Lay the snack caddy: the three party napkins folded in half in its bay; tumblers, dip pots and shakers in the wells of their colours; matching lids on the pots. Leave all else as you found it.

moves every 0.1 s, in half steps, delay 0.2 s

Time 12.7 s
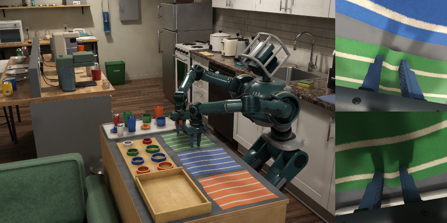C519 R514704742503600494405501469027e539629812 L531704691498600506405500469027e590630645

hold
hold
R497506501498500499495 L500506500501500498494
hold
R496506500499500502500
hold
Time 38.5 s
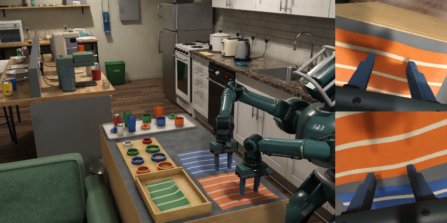C519 R557695611502600493405500468050e577625685 L575695560498600507405500468050e632627511

R500520502 L498520502
R498522500 L500522502
R500522500 L500520502
R500518500 L500518500
R500514500 L500516500
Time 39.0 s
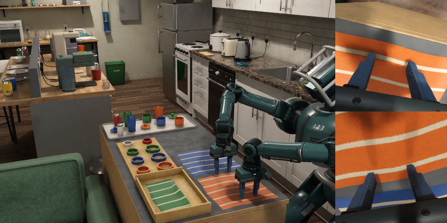C519 R557700612502600493405500468050e576628685 L574700561498600506405500468050e631629511

R498512500 L500512500
R500510500 L500510500
R500508500 L500506500
L500506500
hold
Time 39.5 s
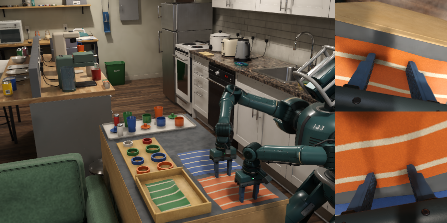C519 R557704612502600493405500468050e575629685 L574704561498600506405500468050e631631511

hold
R500506500500498500497 L500506500500500500494
hold
hold
R498506500500500502497
hold
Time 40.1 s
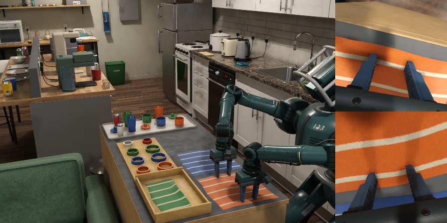C519 R557704612503600493405500467047e575630685 L574704561497600506405499468044e631631511

R496506499
R496506499500500500496 L500506500500500498496
Le500496502
hold
L500506500
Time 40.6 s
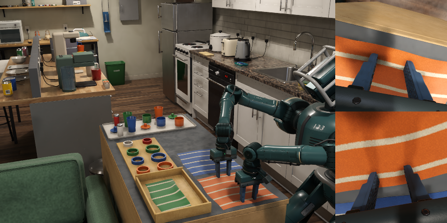C519 R557704612503600494405501468041e575630684 L574704561498600506405500468041e630631511

hold
R496506499500500502495 L500506500500500500494
hold
hold
hold
